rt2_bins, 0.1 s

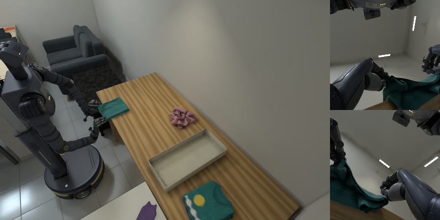R 426 -98 821, 95 8 31, -31 -3 95, 0, tips 14 43 124, 22 53 126, 4 51 125, -13 51 122, -28 53 109. L 417 66 834, 78 -58 23, 30 2 -95, 0, tips 13 -41 125, 22 -51 126, 2 -50 125, -13 -47 122, -27 -49 109. Base. Camera 398 -1229 1896, 33 64 -69, 89 -46 0

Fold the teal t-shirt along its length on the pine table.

0 128 128 128 128 128 128 255 128 128 128 128 128 128 128 128 128 128 128 128 128 128 128 128 128 128 128 128 128 255 128 128 128 128 128 128 128 128 128 128 128 128 128 128 128 128 128 128
